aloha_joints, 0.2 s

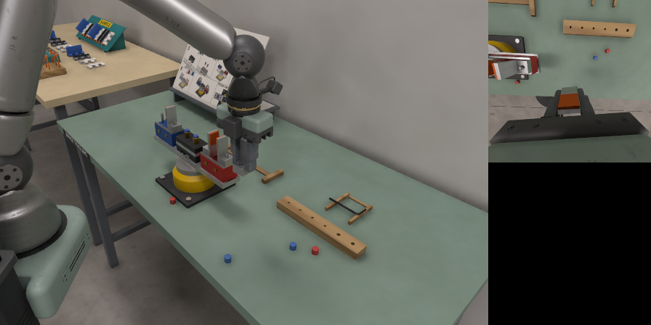R joints 43 22 -42 108 17 57 -53, 139 -454 1016, 0 -1 -100, -64 -77 1, 30. Torso joints 511. Base. Camera -528 -466 1433, 85 2 -53, 2 -100 0
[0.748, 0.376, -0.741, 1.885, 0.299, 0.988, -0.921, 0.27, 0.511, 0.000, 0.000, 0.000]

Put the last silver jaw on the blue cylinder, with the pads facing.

[0.589, 0.315, -0.793, 1.909, 0.261, 1.026, -0.591, 0.18, 0.511, 0.000, 0.000, 0.000]
